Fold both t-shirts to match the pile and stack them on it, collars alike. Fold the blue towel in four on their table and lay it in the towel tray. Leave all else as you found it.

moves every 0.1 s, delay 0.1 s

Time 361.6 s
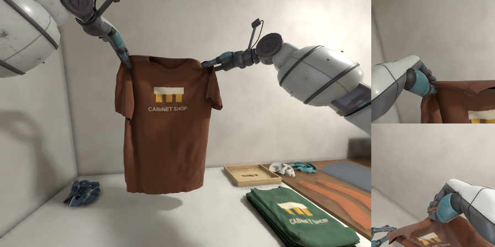C508 R521453401402520504503496600000t520546653i531561654m505559653e625522304 L436452389527574562535552422000t521449654i531434656m506436654e375513283 E492508

hold
hold
hold
hold
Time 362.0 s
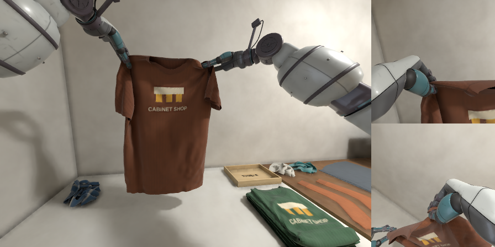C508 R521453401402520504503496600000t520546653i531561654m505559653e625522304 L436452389527574562535552422000t521449654i531434656m506436654e375513283 E492508

hold
hold
hold
hold
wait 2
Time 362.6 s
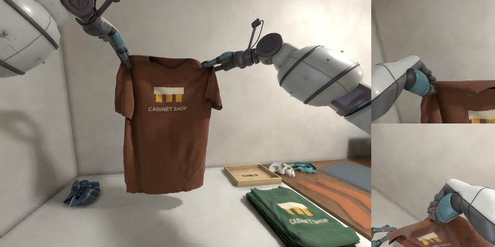C508 R521453401402520504503496600000t520546653i531561654m505559653e625522304 L436452389527574562535552422000t521449654i531434656m506436654e375513283 E492508

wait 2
B501500500
B507499500
B520496500
B534493499
